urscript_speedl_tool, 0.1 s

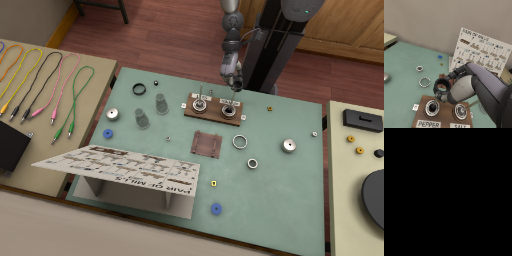R 170 668 469, 43 86 -27, -53 0 -85, 21, tips 13 15 104, 12 60 106, 5 37 55, -8 31 51. Base. Camera 897, 1 91 41, 100 -2 0

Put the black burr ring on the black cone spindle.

speedl(in_tool([-0.025, 0.014, 0.019, 0.00, 0.00, 0.00]), a=5)
rq_move(235)
set_thumb([0.000, 0.000, 0.000])
set_index([0.000, 0.000, 0.000])
set_middle([0.000, 0.000, 0.000])
set_ring([0.000, 0.000, 0.000])
set_base([0.000, 0.000, 0.00])
